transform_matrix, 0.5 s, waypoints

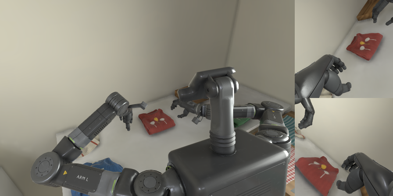R 526 -92 112, 56 25 -79, 72 32 61, 41, tips 15 19 124, 21 75 125, 4 75 125, -13 75 122, -27 77 109. L 498 188 134, 0 0 -100, -94 35 0, 41, tips 15 -19 124, 21 -75 125, 4 -75 125, -13 -75 122, -28 -77 109. Base. Camera -154 299 675, 82 -27 -51, -34 -94 -5
right matrix: -0.409 0.721 0.559 0.526 0.913 0.324 0.249 -0.092 -0.002 0.612 -0.791 0.112; gripper: 0.041; thumb: 0.015 0.019 0.124; index: 0.021 0.075 0.125; middle: 0.004 0.075 0.125; ring: -0.013 0.075 0.122; little: -0.027 0.077 0.109
left matrix: -0.354 -0.935 0.003 0.498 -0.935 0.354 0.002 0.188 -0.003 -0.002 -1.000 0.134; gripper: 0.041; thumb: 0.015 -0.019 0.124; index: 0.021 -0.075 0.125; middle: 0.004 -0.075 0.125; ring: -0.013 -0.075 0.122; little: -0.028 -0.077 0.109
base: 0.000 0.000 0.000

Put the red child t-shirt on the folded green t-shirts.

right matrix: -0.445 0.801 0.400 0.540 0.895 0.395 0.205 -0.066 0.006 0.449 -0.893 0.091; gripper: 0.056; thumb: 0.015 0.011 0.124; index: 0.021 0.083 0.125; middle: 0.004 0.082 0.125; ring: -0.013 0.083 0.122; little: -0.027 0.084 0.109
left matrix: -0.313 -0.914 0.258 0.524 -0.950 0.302 -0.083 0.066 -0.002 -0.271 -0.963 0.099; gripper: 0.056; thumb: 0.015 -0.011 0.124; index: 0.021 -0.082 0.125; middle: 0.004 -0.082 0.125; ring: -0.013 -0.083 0.122; little: -0.028 -0.084 0.109
